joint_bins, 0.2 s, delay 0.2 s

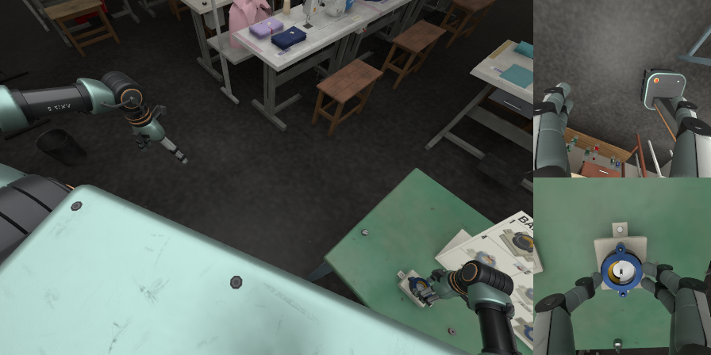R joints -5 29 78 30 -74 -159, 368 -439 865, 0 0 -100, -89 46 0, 49, tips 0 -34 145, 12 32 146, -12 33 147. L joints -24 88 107 -99 67 -71, 377 493 1110, 0 0 -100, 0 -100 0, 126, tips 0 75 145, 12 -74 147, -12 -74 147. Torso joints 944. Base. Camera 114 27 1689, 46 19 -87, 39 -92 0

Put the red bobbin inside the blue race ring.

116 145 140 145 130 141 52 128 134 128 128 122 128 128 122 128 126 130 128 129 126 129 255 128 128 128 128 128 128 128 128 128 128 128 128 128
